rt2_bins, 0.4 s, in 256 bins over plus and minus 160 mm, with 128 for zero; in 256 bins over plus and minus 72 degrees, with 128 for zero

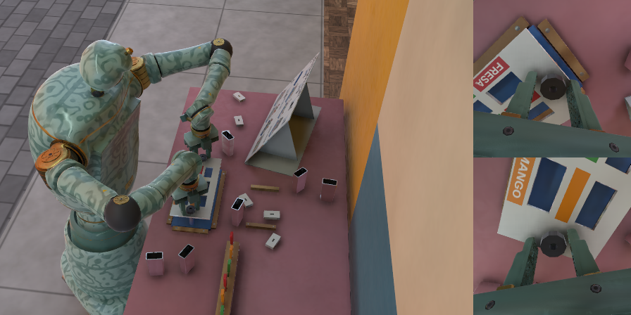R 431 -89 903, 0 1 -100, 68 73 0, 38. L 380 145 903, 0 1 -100, 64 77 0, 38. Base. Camera 918 -1088 2244, -22 67 -71, 94 33 1

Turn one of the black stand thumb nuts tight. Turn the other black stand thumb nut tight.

0 128 128 128 128 128 200 167 128 128 128 128 128 200 167 128 128 128
